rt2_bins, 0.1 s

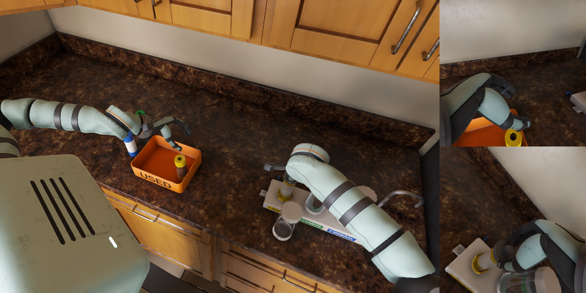R 546 -209 157, -1 1 -100, 100 8 -1, 37, tips 13 15 105, 18 64 106, 3 65 106. L 489 122 189, 10 -67 -74, -99 -15 0, 52, tips 12 -7 104, 18 -72 105, 3 -71 105. Base. Camera 78 -210 777, 57 29 -77, 46 -89 1

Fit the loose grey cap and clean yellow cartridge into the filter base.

0 124 127 135 127 128 131 10 128 128 128 127 129 128 128 129 128 128 128 128 128 128 128 88 128 128 128 128 128 128 128 128 128 128 128 128
